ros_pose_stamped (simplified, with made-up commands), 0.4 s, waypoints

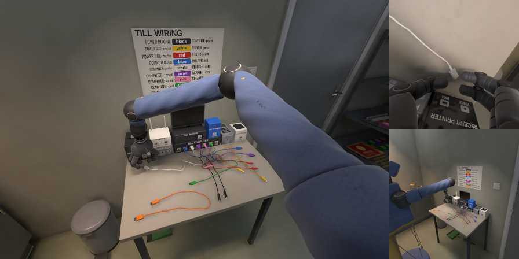R 849 51 851, 12 4 -99, -31 95 0, 22, tips 0 -23 158, 15 21 160, -15 22 160. Base. Head -17 32. Camera 144 -29 1496, 81 -25 -54, -29 -96 0
pose: {position: {x: 0.8493, y: 0.0507, z: 0.8509}, orientation: {x: -0.156, y: 0.986, z: 0.010, w: 0.062}}
gripper: {position: 0.0219}
thumb: {thumb_x: 0.0000, thumb_y: -0.0228, thumb_z: 0.1581}
index: {index_x: 0.0152, index_y: 0.0214, index_z: 0.1601}
middle: {middle_x: -0.0152, middle_y: 0.0218, middle_z: 0.1598}
base: {forward: 0.0000, left: 0.0000, turn_left: 0.000}
head: {pan: -0.296, tilt: 0.561}

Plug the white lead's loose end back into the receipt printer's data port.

pose: {position: {x: 0.8410, y: 0.0529, z: 0.8319}, orientation: {x: -0.398, y: 0.916, z: 0.023, w: 0.042}}
gripper: {position: 0.0146}
thumb: {thumb_x: 0.0000, thumb_y: -0.0217, thumb_z: 0.1578}
index: {index_x: 0.0152, index_y: 0.0180, index_z: 0.1598}
middle: {middle_x: -0.0152, middle_y: 0.0190, middle_z: 0.1596}
